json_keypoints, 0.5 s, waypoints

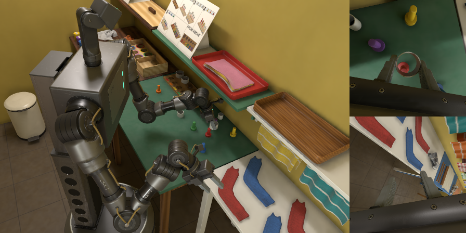R 549 -251 270, 69 -6 -72, 72 -6 69, 50. L 565 299 91, 42 6 -91, 14 -99 0, 45. Base. Camera 434 -893 1155, -6 75 -66, 99 12 5
{"right": {"points": [465.6, -243.2, 356.9, 523.3, -248.5, 246.0, 573.8, -253.0, 294.9]}, "left": {"points": [515.3, 292.6, 200.0, 569.8, 267.3, 91.2, 560.9, 331.4, 91.1]}, "base": [0.0, 0.0, 0.000]}

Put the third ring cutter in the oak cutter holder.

{"left": {"points": [424.2, 457.8, 198.9, 482.5, 451.5, 89.8, 456.3, 507.1, 89.9]}}
